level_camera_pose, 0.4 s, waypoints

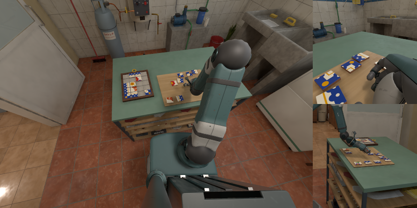R 268 676 608, -37 73 57, 82 -3 57, 33, tips 15 14 108, 15 80 110, 6 44 74. Base. Camera 723, 0 87 50, 100 0 0
R567669402463573557582497557033t500500500i500500500m500500500 B500500500

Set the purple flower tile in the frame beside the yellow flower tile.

R604671383483564575597500523032i500499500m500500499
